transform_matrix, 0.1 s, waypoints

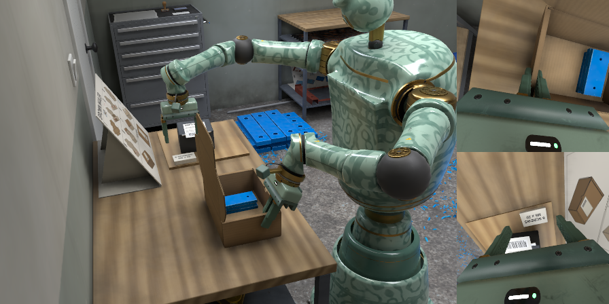R 600 -264 107, 0 1 -100, 100 0 0, 92. L 473 195 55, 47 -1 -88, 0 -100 1, 9. Base. Camera 758 1082 736, -20 -87 -46, -97 25 -6
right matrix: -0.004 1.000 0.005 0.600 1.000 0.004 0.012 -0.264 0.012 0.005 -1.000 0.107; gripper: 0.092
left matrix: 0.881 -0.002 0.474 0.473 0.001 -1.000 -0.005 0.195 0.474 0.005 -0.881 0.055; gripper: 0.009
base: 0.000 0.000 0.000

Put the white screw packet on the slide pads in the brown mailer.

right matrix: 0.006 1.000 0.005 0.600 1.000 -0.006 0.011 -0.264 0.011 0.005 -1.000 0.107
left matrix: 0.880 0.003 0.475 0.473 0.005 -1.000 -0.004 0.195 0.475 0.006 -0.880 0.055; gripper: 0.000
